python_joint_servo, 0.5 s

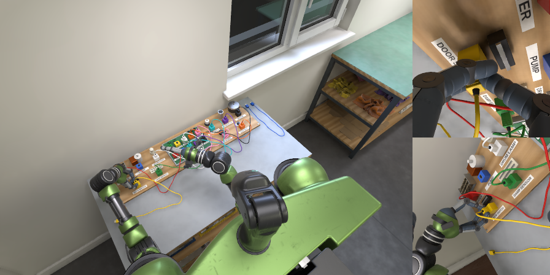R joints -7 -2 136 39 -50 144, 562 -69 1026, 68 37 -63, -45 -47 -76, 126, tips 0 -75 146, 12 74 146, -12 74 146. L joints 3 27 85 38 -78 158, 663 136 854, -6 -34 -94, 87 -48 12, 0, tips 0 6 141, 12 6 140, -12 -17 146. Torso joints 537. Base. Camera -48 159 1995, 51 -33 -79, -56 -83 -2
right.servo_j([-0.120, -0.032, 2.367, 0.679, -0.877, 2.516])
right.gripper.move(0.126)
right.move_thumb(0.000, -0.075, 0.146)
right.move_index(0.012, 0.074, 0.146)
right.move_middle(-0.012, 0.074, 0.146)
left.servo_j([0.050, 0.471, 1.483, 0.659, -1.363, 2.752])
left.gripper.move(0.000)
left.move_thumb(0.000, 0.006, 0.141)
left.move_index(0.012, 0.006, 0.140)
left.move_middle(-0.012, -0.017, 0.146)
torso.move(0.537)
base.move(0.000, 0.000, 0.000)

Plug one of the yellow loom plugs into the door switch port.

right.servo_j([-0.121, -0.032, 2.369, 0.677, -0.878, 2.517])
right.move_thumb(0.000, -0.075, 0.145)
left.servo_j([0.050, 0.464, 1.492, 0.655, -1.363, 2.750])
left.gripper.move(0.001)
left.move_thumb(0.000, 0.010, 0.142)
left.move_index(0.012, 0.002, 0.141)
left.move_middle(-0.012, -0.021, 0.147)
